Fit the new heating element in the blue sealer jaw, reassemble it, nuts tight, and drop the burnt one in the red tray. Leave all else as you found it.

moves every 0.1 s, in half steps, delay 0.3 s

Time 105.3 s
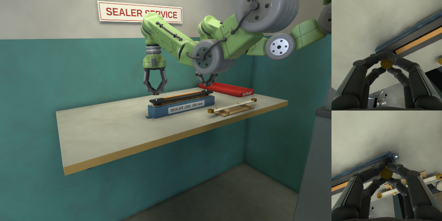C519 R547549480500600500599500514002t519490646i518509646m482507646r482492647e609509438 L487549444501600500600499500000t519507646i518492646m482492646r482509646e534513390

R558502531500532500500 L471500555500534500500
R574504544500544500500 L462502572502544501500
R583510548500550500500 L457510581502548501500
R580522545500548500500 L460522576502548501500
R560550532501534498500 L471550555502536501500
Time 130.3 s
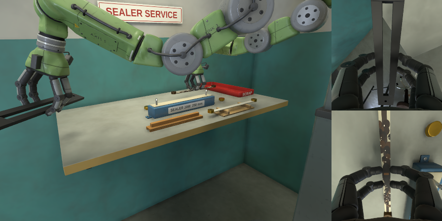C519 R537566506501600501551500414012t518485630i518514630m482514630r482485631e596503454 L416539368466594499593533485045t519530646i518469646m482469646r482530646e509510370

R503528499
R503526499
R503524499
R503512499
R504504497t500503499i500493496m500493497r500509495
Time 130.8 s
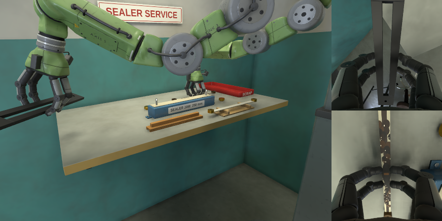C519 R538575507502600501551499414012t518485630i518514630m482514630r482485631e595504456 L416539368466594499593533485045t519530646i518469646m482469646r482530646e509510370

Rt500501500i500497499m500498499r500503499
Rt500499500i500501500m500501500r500499500
Rt500498500
Rt500497500i500503500m500502500r500497500
Rt500496500i500505500m500505500r500495500
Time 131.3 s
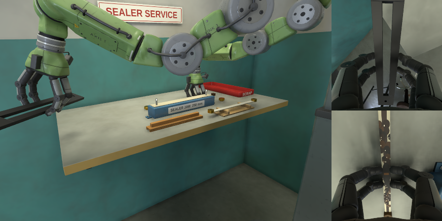C519 R538577507502600501551500414012t518485630i518514630m482514630r482485631e595504456 L416539368466594499593533485045t519530646i518469646m482469646r482530646e509510370

Rt500495500i500507500m500507500r500494500
hold
hold
Rt500499501
Rt500500501
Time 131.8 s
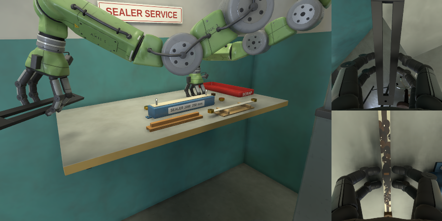C519 R538577507502600501551500414023t518480630i518519630m482519630r482480631e595504456 L416539368466594499593533485045t519530646i518469646m482469646r482530646e509510370

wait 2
R503478499
R503454499
R504438497502500501500
R508432493503500504500
R517422484507500508500
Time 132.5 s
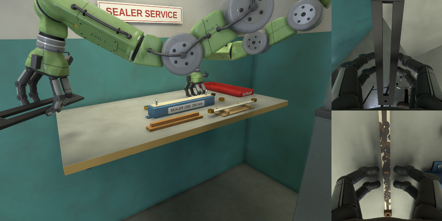C519 R538574507502600501551500414027t518478631i518521630m482522630r482478631e595504456 L416539368466594499593533485045t519530646i518469646m482469646r482530646e509510370

R529414475510500512500
R547420455509500514500e555524452
R563434436506500510500e564526443
R577462423499500502500e564522443
R581486419494500494500e562510442 Le500496500
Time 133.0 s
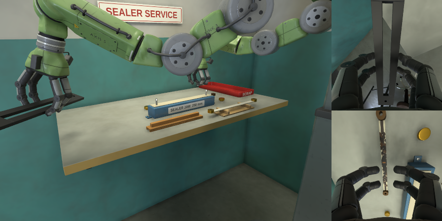C519 R541554503494600507551509414027t518478631i518522630m482522630r482478631e601505450 L416539368466594499593533485045t519530646i518469646m482469646r482530646e509510370

R585500416491500491500
R584504413489500490500
R584510413489500490500
R583516415490500493500
R579532419492500494500e576498438 Le500502500
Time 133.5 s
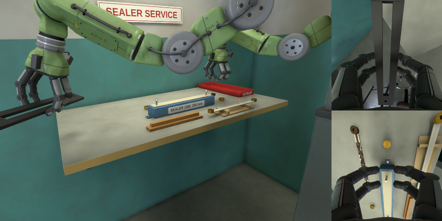C519 R562547482494600506551508414027t518478631i518522630m482522630r482478631e619510433 L416539368466594499593533485045t519530646i518469646m482469646r482530646e509509370

R571546429e571504443
R553546447
R534536466496498498500
R517520484
R506508497498500499500
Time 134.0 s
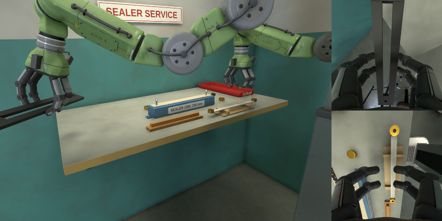C519 R582555462499600501551501414027t518478631i518522630m482522630r482478631e640510417 L416539368466594499593533485045t519530646i518469646m482469646r482530646e509509370

hold
hold
hold
hold
hold
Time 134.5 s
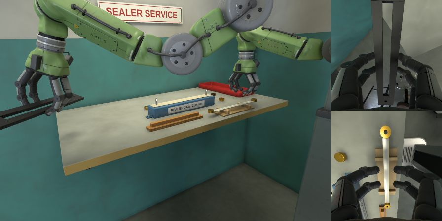C519 R584558459500600500551500414027t518478631i518522630m482522630r482478631e644512413 L416539368466594499593533485045t519530646i518469646m482469646r482530646e509510370

hold
hold
hold
R501500498
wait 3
R487512491
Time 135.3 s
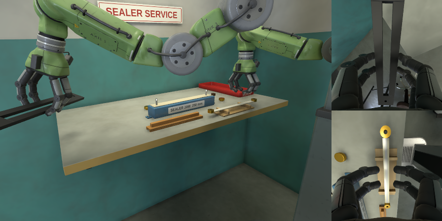C519 R584558459500600500551500414027t518478631i518522630m482522630r482478631e644512413 L416539368466594499593533485045t519530646i518469646m482469646r482530646e509510370

R470526480
R459538474
R457542475500502500500
R469538481
R485530490t500503500i500498501m500498501r500503500 Li500534487m500533488
R498528495501500503500t500505500i500495501m500496501r500505500
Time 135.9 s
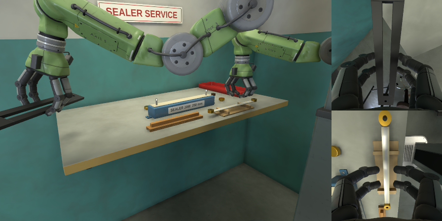C519 R578563456501600500551500414027t518478631i518522630m482522630r482478631e643513415 L416539368466594499593533485045t519530646i518469646m482469646r482530646e509510370

R504524497t500505500i500495500m500495500r500505500
R504514500i500494500m500495500r500505500
Rt500503500i500494500m500495500r500505500
Ri500495500m500495500r500505500
Rt500503500i500500499m500495500r500500499
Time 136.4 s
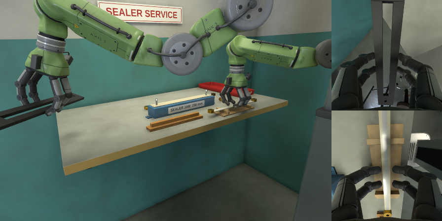C519 R574572453500600500551500414019t518483631i518518631m482519631r482482631e642516416 L416539368466594499593533485045t519530646i518469646m482469646r482530646e509510370

Rt500500499i500496498m500497498r500503498
Rt500502497i500494496m500495496r500506496
Ri500494497
Ri500495498m500496498r500506498
Rt500502499
